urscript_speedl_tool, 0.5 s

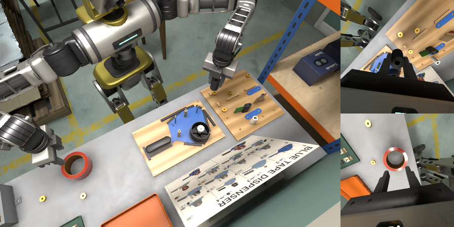R -393 655 187, 0 100 0, -36 0 93, 44. L 158 654 474, -1 100 0, 90 0 -44, 31. Base. Camera 1659, -3 89 46, 100 3 0

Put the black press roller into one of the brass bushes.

speedl(in_tool([0.000, 0.000, 0.000, 0.00, 0.00, 0.00]), a=5) # right
rq_move(153) # right
speedl(in_tool([-0.209, -0.114, 0.011, 0.02, -0.01, 0.39]), a=5) # left
rq_move(192) # left
set_base([0.000, 0.000, 0.000])
